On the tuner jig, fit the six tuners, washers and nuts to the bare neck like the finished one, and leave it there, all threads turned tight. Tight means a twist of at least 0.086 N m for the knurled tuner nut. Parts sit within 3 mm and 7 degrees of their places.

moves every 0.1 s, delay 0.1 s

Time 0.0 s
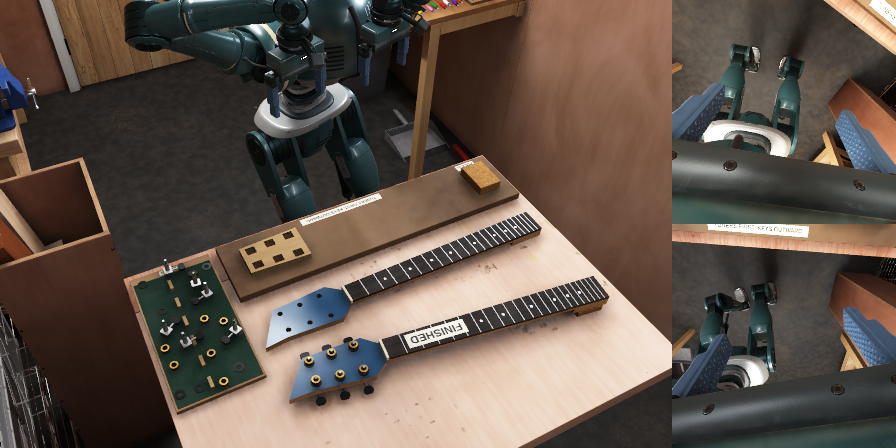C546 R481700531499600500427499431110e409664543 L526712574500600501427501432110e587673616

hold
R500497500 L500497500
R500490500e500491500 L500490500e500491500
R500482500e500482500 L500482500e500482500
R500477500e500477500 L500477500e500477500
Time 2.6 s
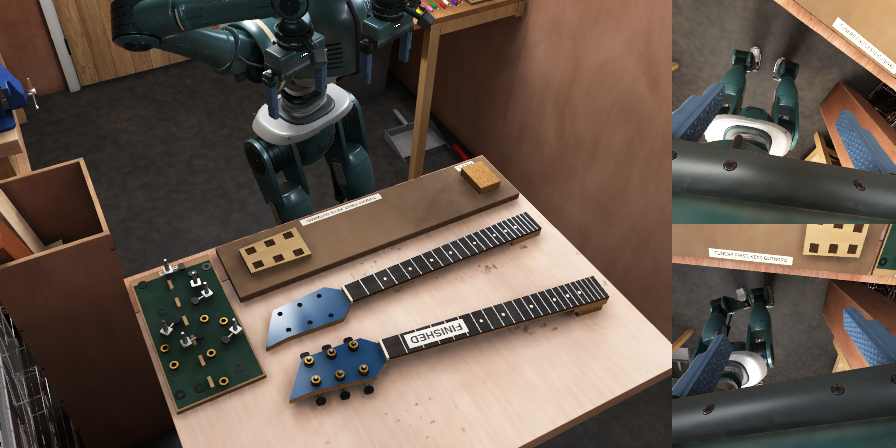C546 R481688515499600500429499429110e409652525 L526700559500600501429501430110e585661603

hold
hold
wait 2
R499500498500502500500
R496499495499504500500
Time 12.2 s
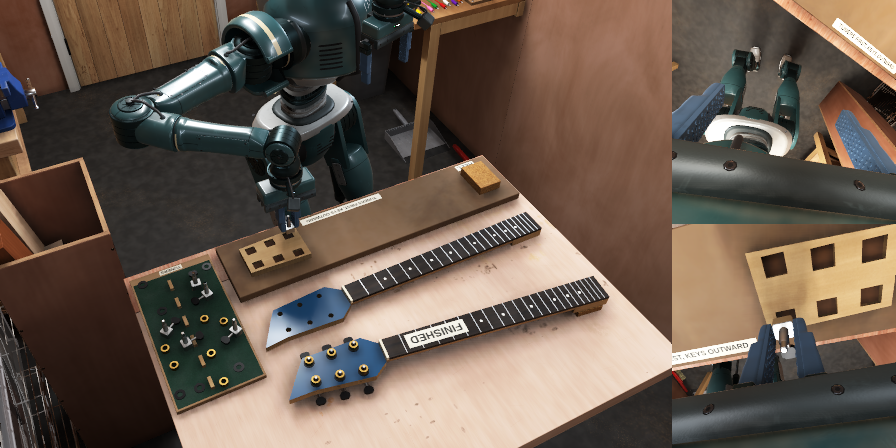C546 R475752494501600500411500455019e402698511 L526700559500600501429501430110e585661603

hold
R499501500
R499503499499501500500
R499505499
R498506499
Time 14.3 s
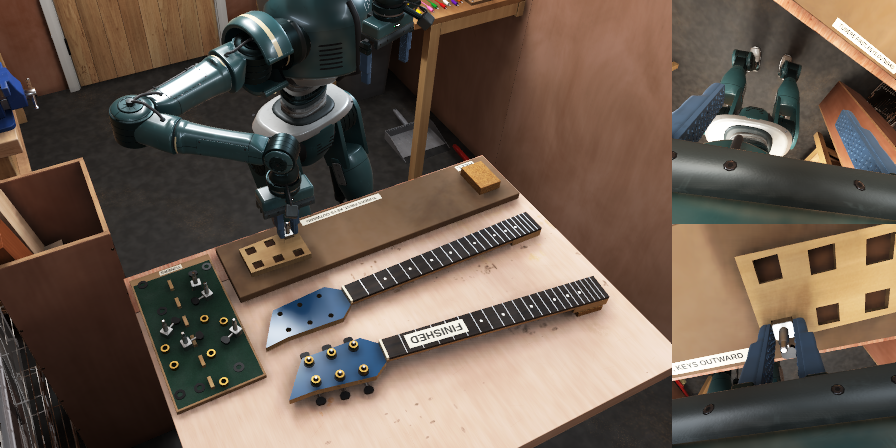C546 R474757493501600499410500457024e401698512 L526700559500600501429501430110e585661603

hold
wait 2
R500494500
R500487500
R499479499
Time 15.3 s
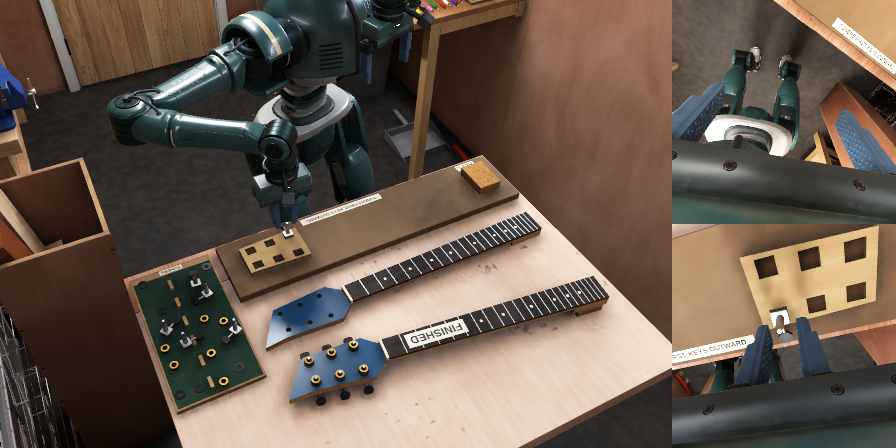C546 R472747492501600499409500459025e400697513 L526700559500600501429501430110e585661603

R472499473501528500500
R466501468501535500500
R462501464500540500500
R459501462500542501500
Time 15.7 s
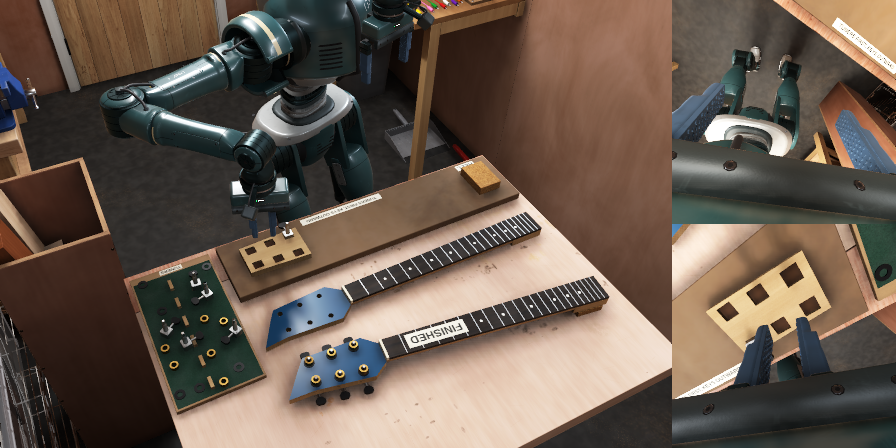C546 R461746481501600500400501496025e396695517 L526700559500600501429500430110e585661603

R459501463500542501500
R464502467500537501500
R470502471499532500500
R475504476499525500500
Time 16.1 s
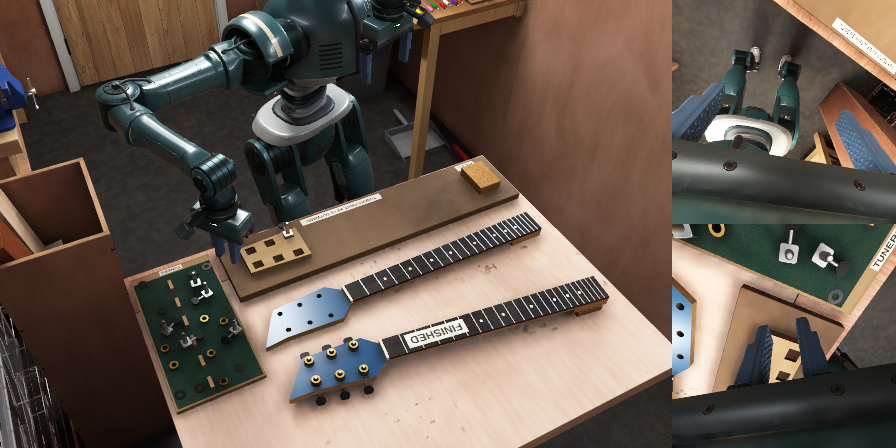C546 R445747466500600501415500553025e394694520 L526700559500600501429500430110e585661603

R480506481500518501500
R487510488500510501500
R493513493500504500500
R496509497
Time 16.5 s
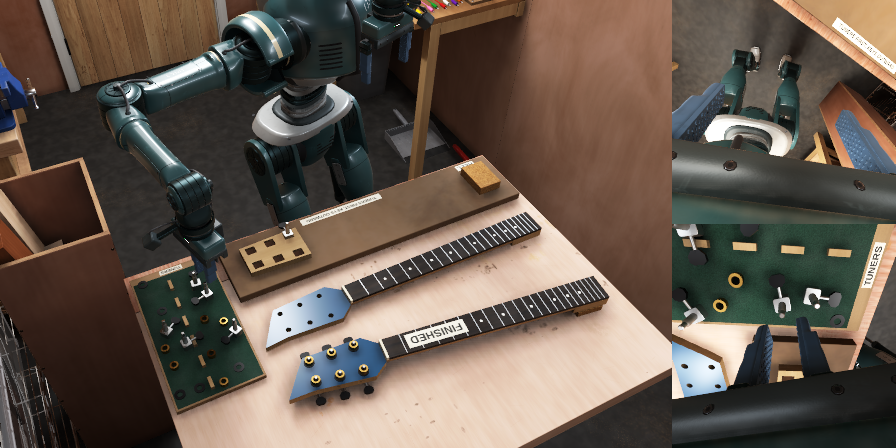C546 R436749457500600501433500574025e395694519 L526700559500600501429501430110e585661603

R499503499
hold
hold
hold
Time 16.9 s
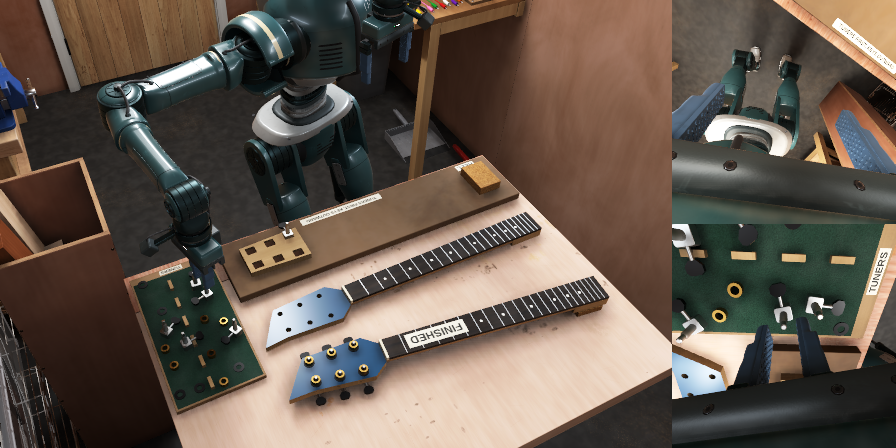C546 R435751457501600501434500575025e395694519 L526700559500600501429501430110e585661603

R500506500
R500512500499501500500
R500519500
R500522500e500504498
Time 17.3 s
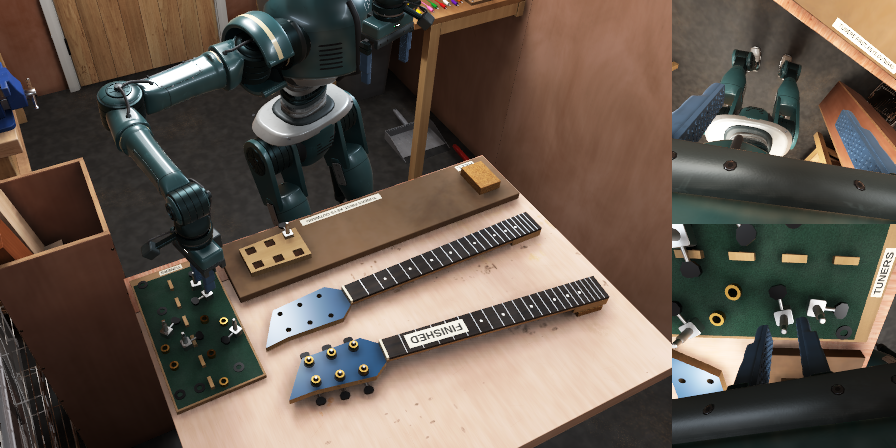C546 R435755457500600500434500575025e395694519 L526700559500600501429501430110e585661603

R500520500500501500500
R500513500
R500507501
hold
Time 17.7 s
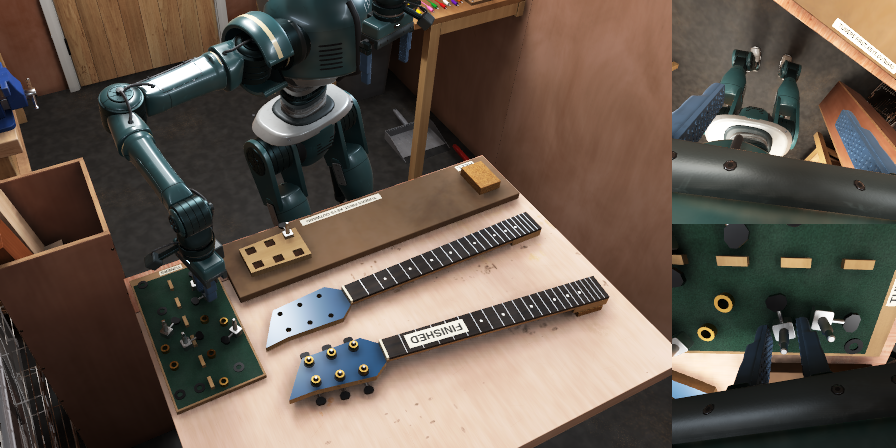C546 R435762457500600500435500576025e395696518 L526700559500600501429501430110e585661603

hold
R500499500500500500489
hold
hold
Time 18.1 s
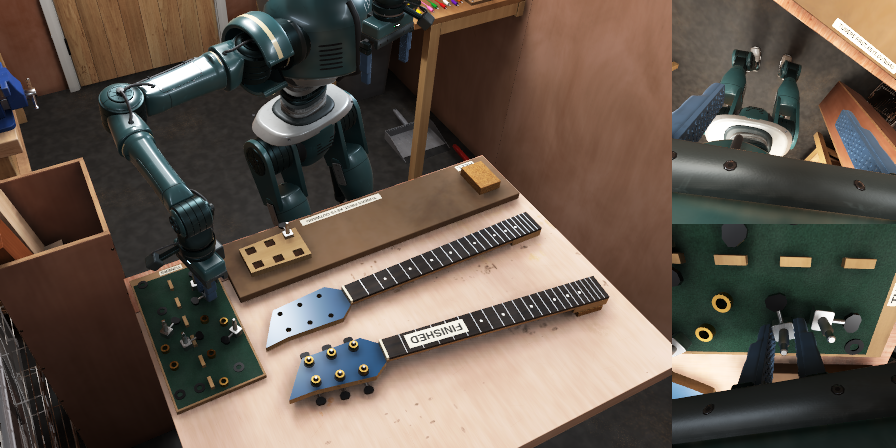C546 R435762457500600500435500576019e395696518 L526700559500600501429501430110e585661603

hold
R500500500500500500494
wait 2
R500493500
R500484499
R500473499
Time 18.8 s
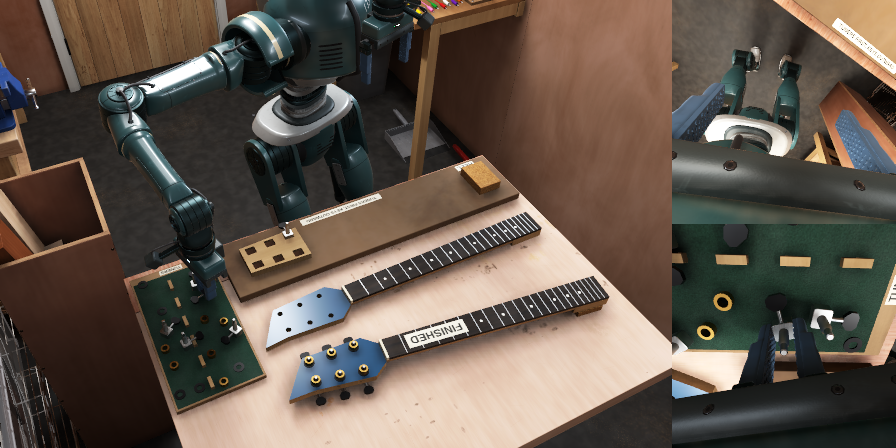C546 R435760457500600500435500576019e395695519 L526700559500600501429501430110e585661603

R501468500500499500500
R505468503500495500500
R510474505500490500500
R518483509500483500500
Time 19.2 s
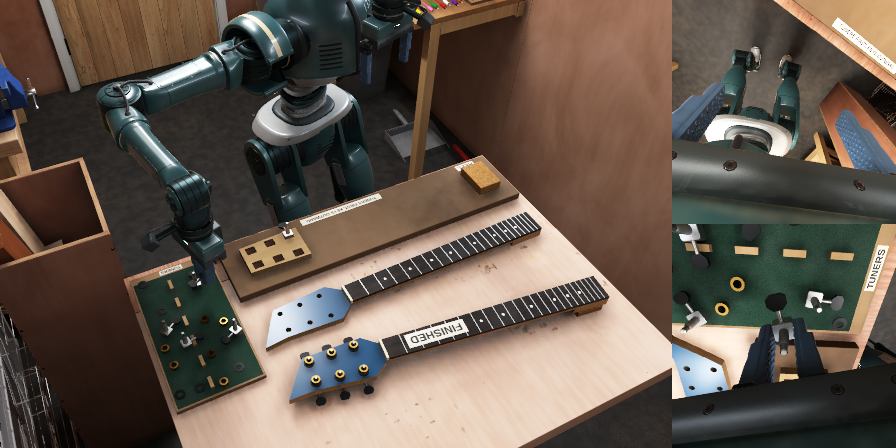C546 R436748457501600500432501573019e394695519 L526700559500600501429501430110e585661603

R525492513500476500500
R534498518501467500500
R541500522501460500500
R546500525500456500500
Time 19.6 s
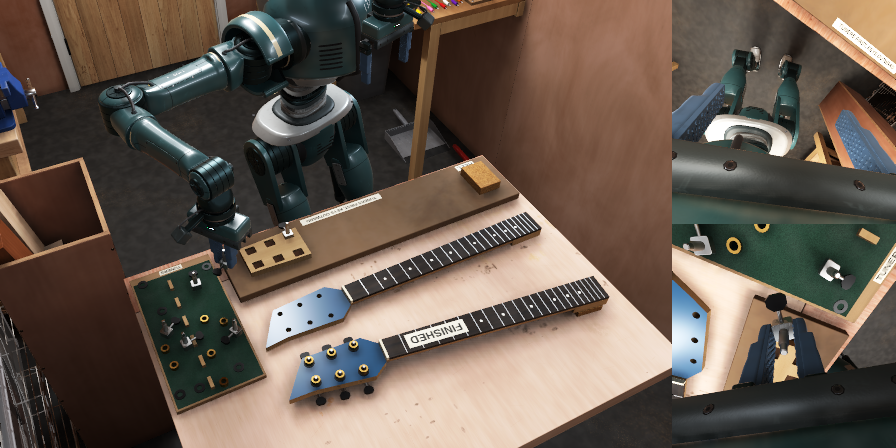C546 R448744464500600500409500540019e396695518 L526700559500600501429501430110e585661603

R547500526500454499500
R547500526501455499500
R544500524501459500500
R537502520500470500500
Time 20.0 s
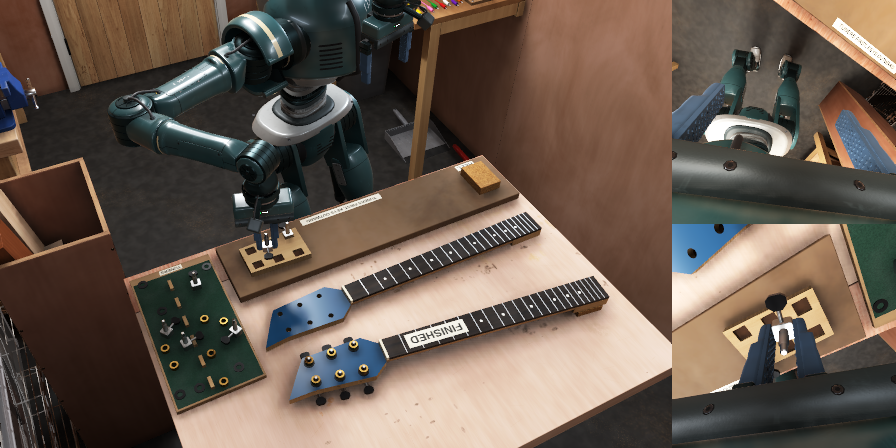C546 R468744474501600500403501476019e402697512 L526700559500600501429501430110e585661603

R530505516500483499500
R521512512500493499500
R513520508e507502494
R507522504e503500496
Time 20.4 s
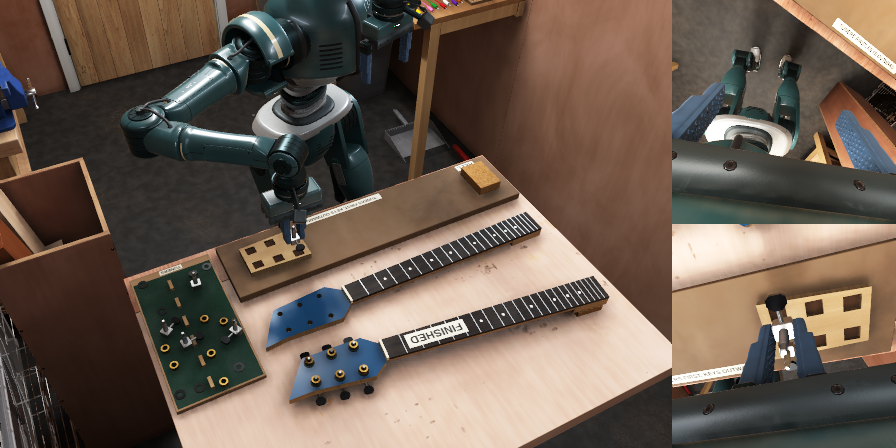C546 R479748481501600500411501455019e408699506 L526700559500600501429501430110e585661603

R502518501
R500510500
R499504500
hold
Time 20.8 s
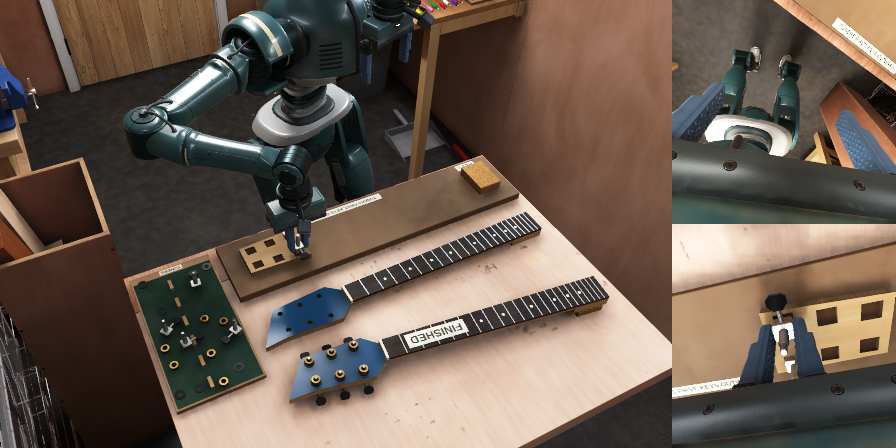C546 R480754481501600500411501455019e409700506 L526700559500600501429501430110e585661603

hold
R500501500500501500500
R500502500500502501500
R500503500
R500503500
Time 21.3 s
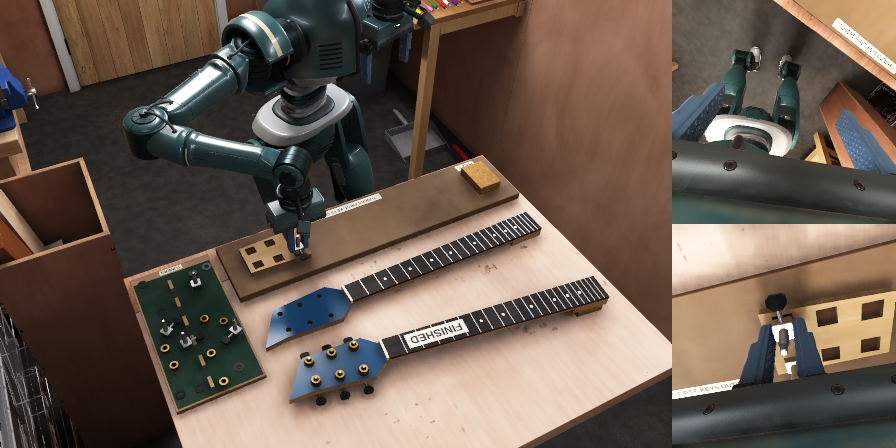C546 R480755481500600500410500457019e409700506 L526700559500600501429501430110e585661603

R500504500
R500505500
R500505500
R500505500
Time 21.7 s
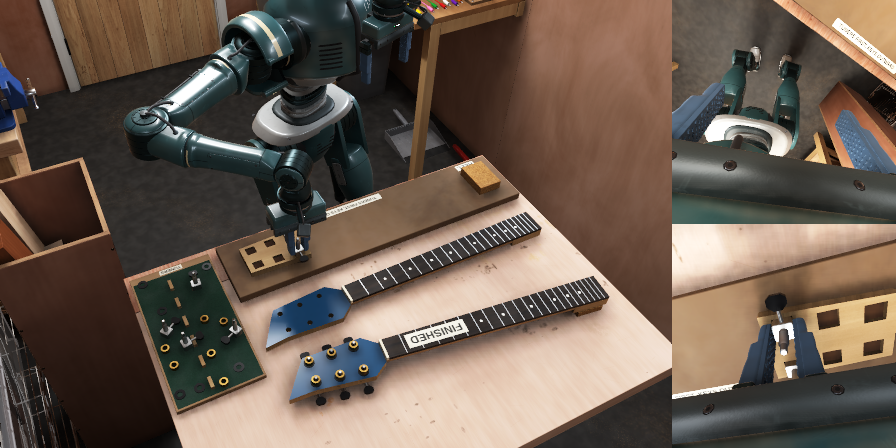C546 R480757481500600500410500457019e409700505 L526700559500600501429501430110e585661603

R500504500
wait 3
R500500500
hold
hold
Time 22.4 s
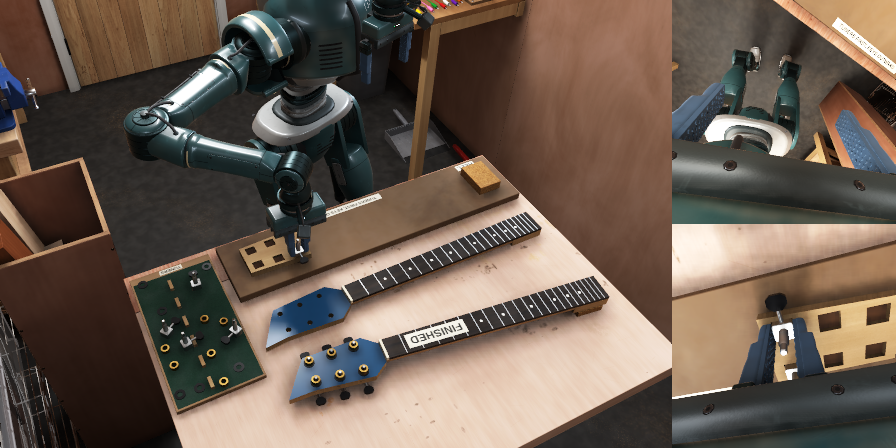C546 R480758481500600500410500457019e409700505 L526700559500600501429501430110e585661603

hold
R500500500500500500510
R500500500500500500509
hold
hold
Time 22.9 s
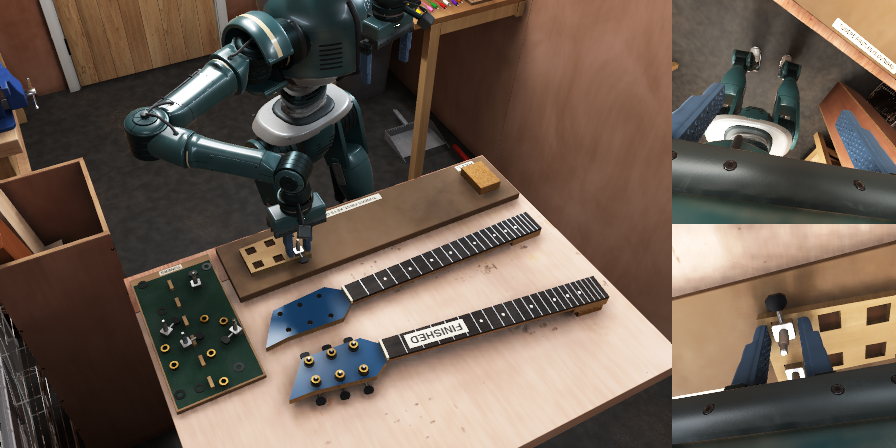C546 R480758481500600500410500457028e409700505 L526700559500600501429501430110e585661603

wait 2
R500493500
R500486500
R499478498499501500500
R497475496500501500497
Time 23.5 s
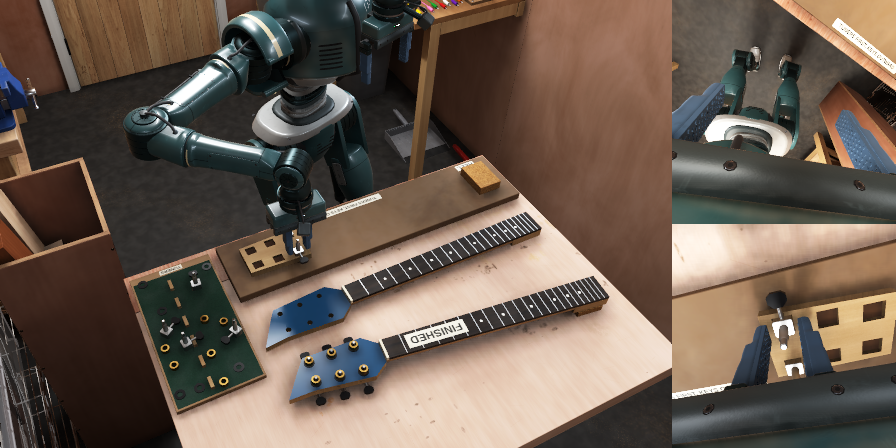C546 R480755481500600500410500457028e409700505 L526700559500600501429501430110e585661603

R494478490500504500500
R489486482500509500500
R484494473500517500500
R480499467500523500500
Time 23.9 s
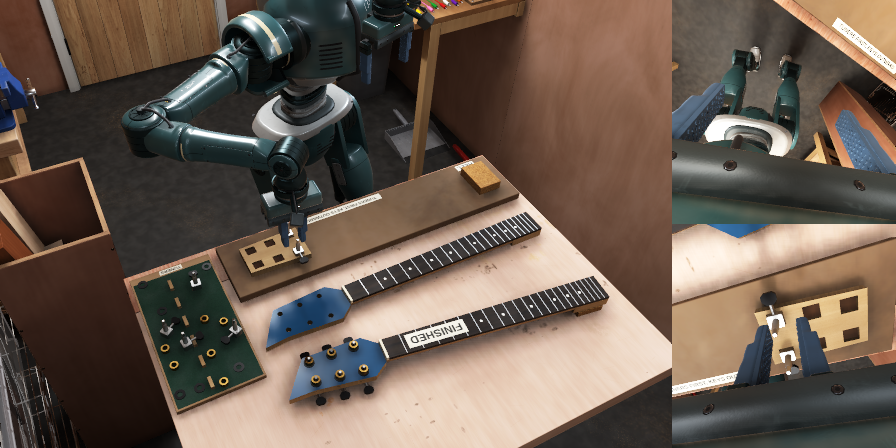C546 R477746477500600499407500463025e409699506 L526700559500600501429501430110e585661603

R476501460500529501500
R472501454500533501500
R471502452500535500500
R471502453499535500500
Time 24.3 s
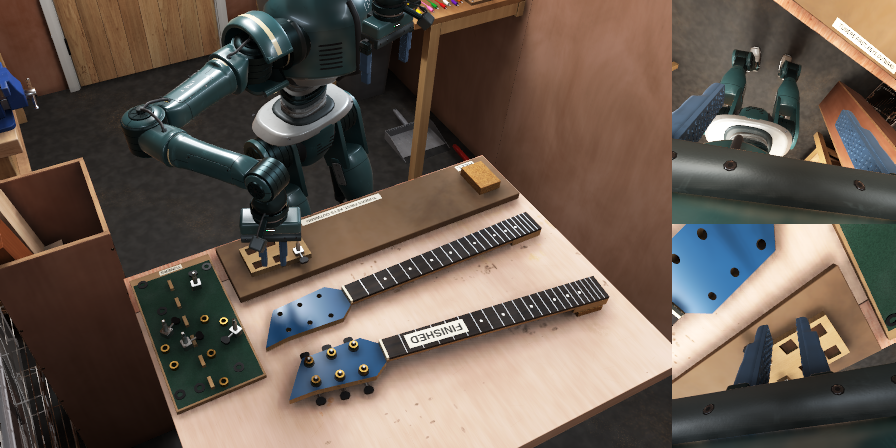C546 R468746461500600500400500502025e409699506 L526700559500600501429500430110e585661603

R473501457499532501500
R477501462499528501500
R482503469499521500500
R485506475499515500500
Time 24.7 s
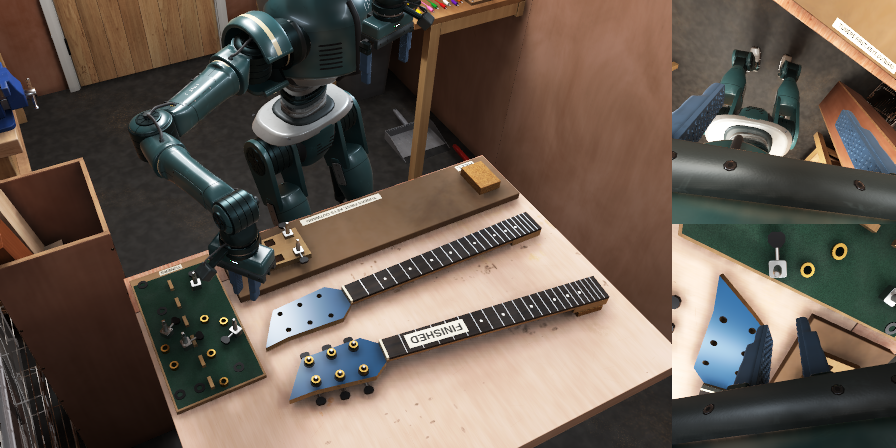C546 R456746443500600501412500547025e414700503 L526700559500600501429501430110e585661603

R490510483499509500500
R494513490
R498509496500501501500
R499503499
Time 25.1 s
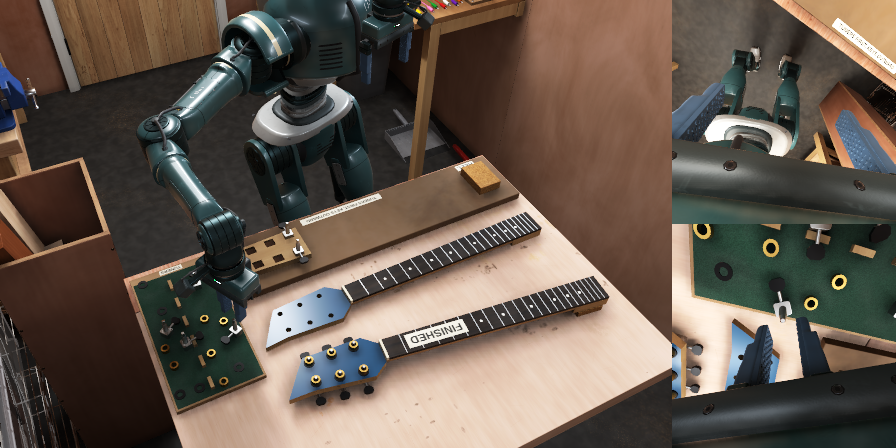C546 R452750435500600500420500560025e417701501 L526700559500600501429501430110e585661603

hold
R500500500
hold
hold
R500506499499500499500
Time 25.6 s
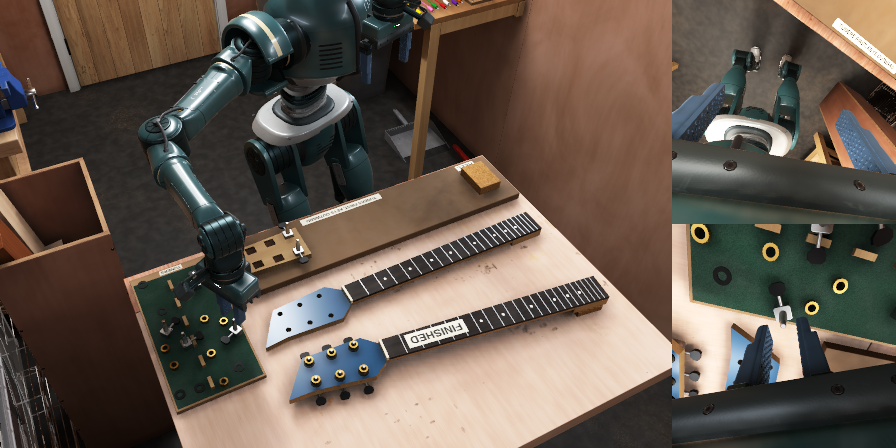C546 R452751435500600500420499560025e418701500 L526700559500600501429501430110e585661603

R500512499
R499520500
R500523500
R500520500
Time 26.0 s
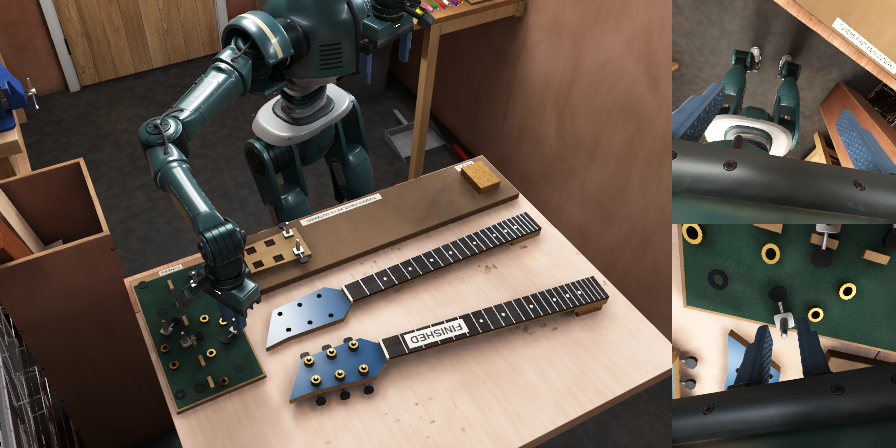C546 R452757434500600499420501560025e417702501 L526700559500600501429501430110e585661603

R500514500
R500507500
hold
R500500500500500499500
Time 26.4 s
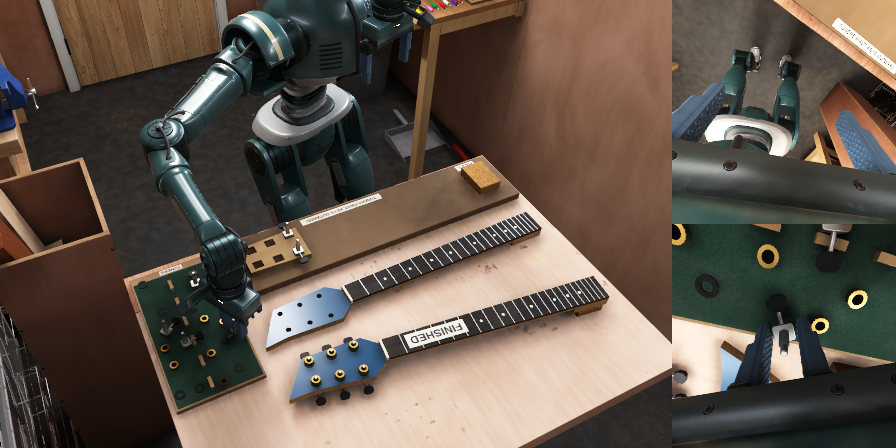C546 R452762434500600500420501560025e417704501 L526700559500600501429501430110e585661603

R500500500500500499489
hold
hold
hold
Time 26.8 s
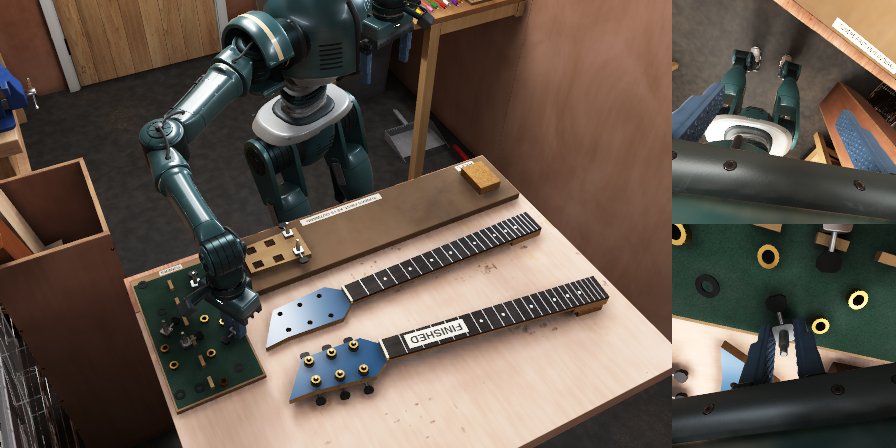C546 R452762434501600499420501560019e417704501 L526700559500600501429501430110e585661603

R500500500500500500494
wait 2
R500493500
R500485500e499494500
R501474500e499491500
R501468501
R501469503500497501500
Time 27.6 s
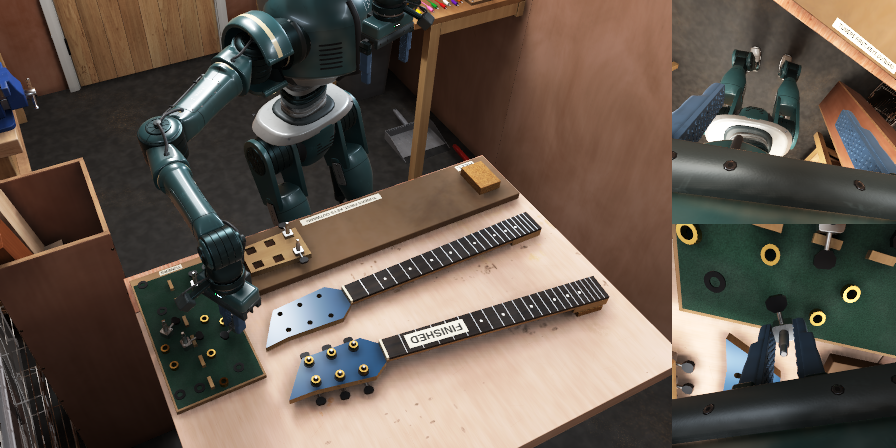C546 R452756434501600499420501560019e417702501 L526700559500600501429501430110e585661603

R503474507500493501500
R507482515500486500500
R510490523501480500500
R513496531501473500500
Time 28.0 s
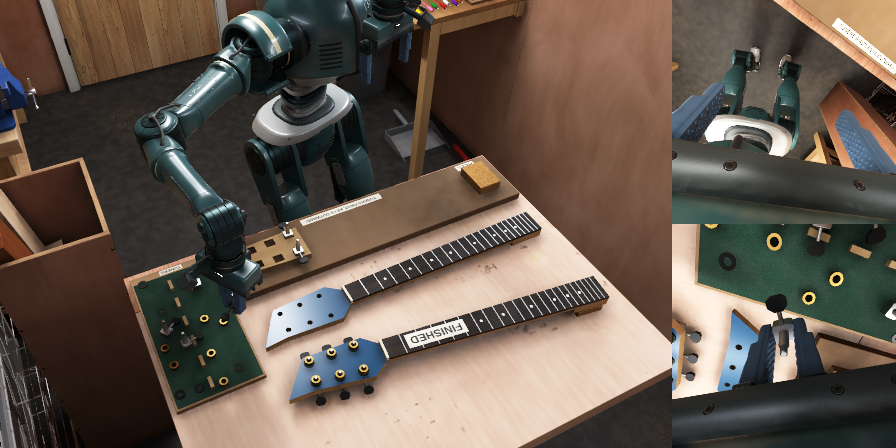C546 R453745438501600499414501551019e415699502 L526700559500600501429501430110e585661603

R517499538501467500500
R519500544501462500500
R521500548501459500500
R520500547501460500500
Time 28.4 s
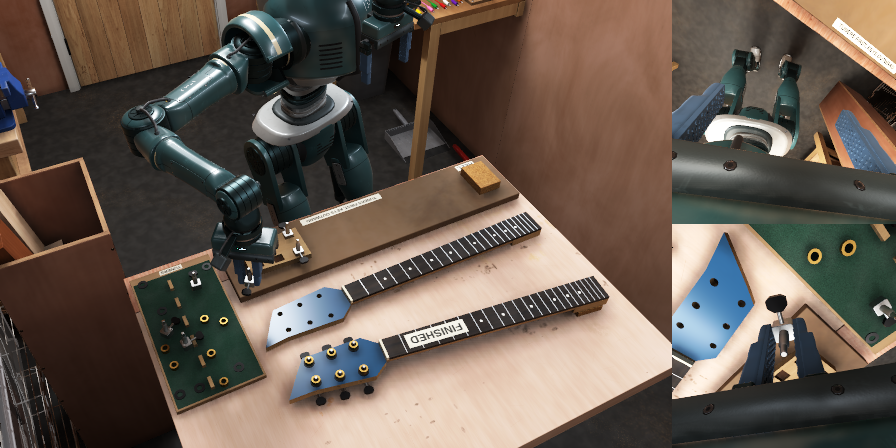C546 R460744453500600499400500507019e408698506 L526700559500600501429501430110e585661603

R519500544501464500500
R516502537501476499500
R513506528501488499500
R508514519
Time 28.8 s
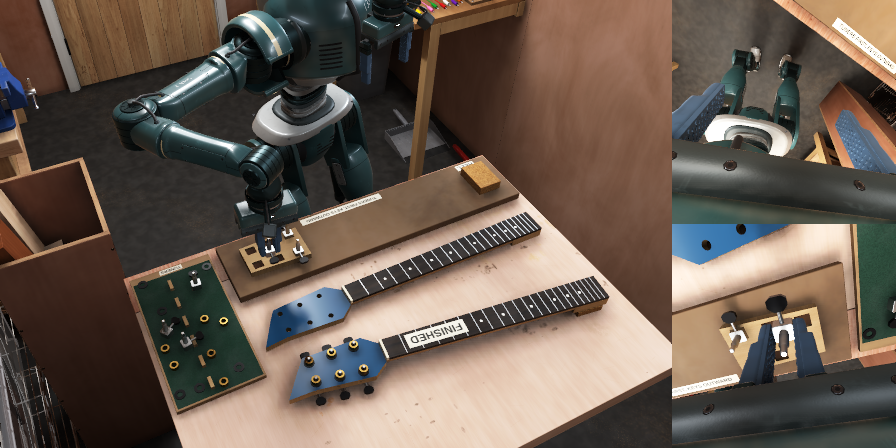C546 R467745471500600500409500459019e404697510 L526700559500600501429501430110e585661603

R505521512500499500500
R502521506
R501518502
R500510500
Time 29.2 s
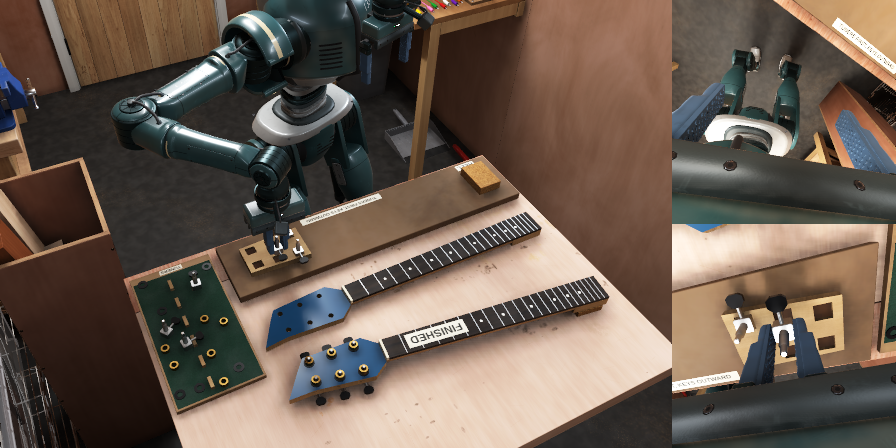C546 R470752477500600500410500456019e403698510 L526700559500600501429501430110e585661603

hold
R500500500
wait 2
R500501500
R500502500
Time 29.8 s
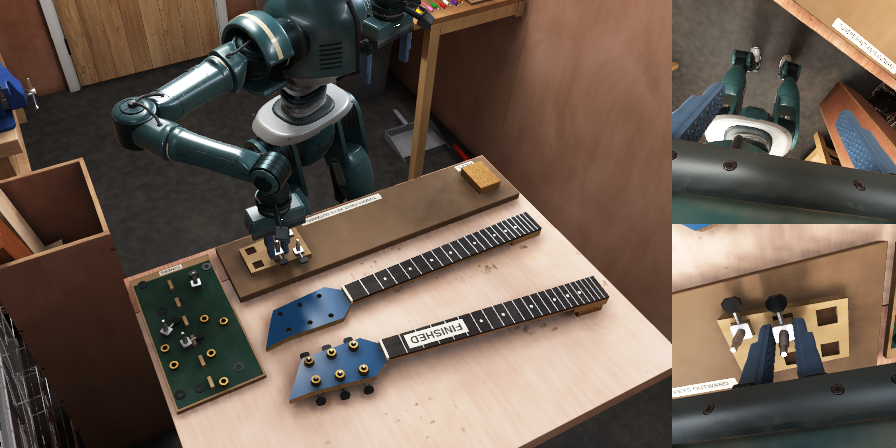C546 R470754477500600500410500456019e403698510 L526700559500600501429501430110e585661603

R500503500
R500504500
R500504500500500499500
R500504500
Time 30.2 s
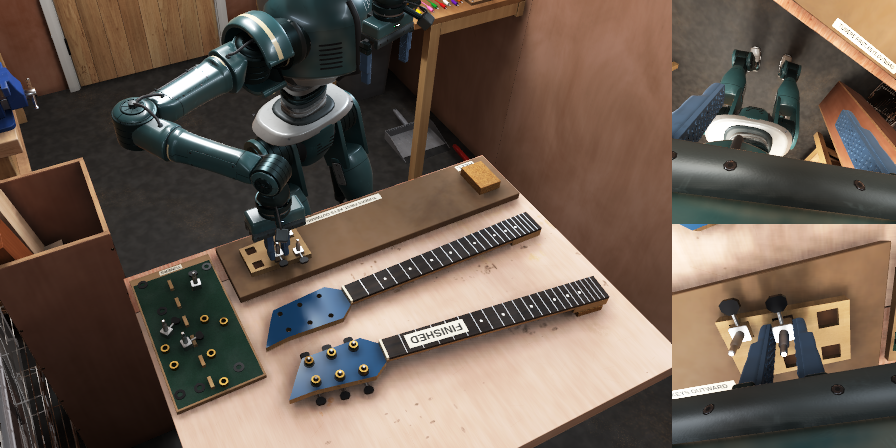C546 R470756477500600500410500456019e403698510 L526700559500600501429501430110e585661603

R500505500
R500505500
R500504500
hold
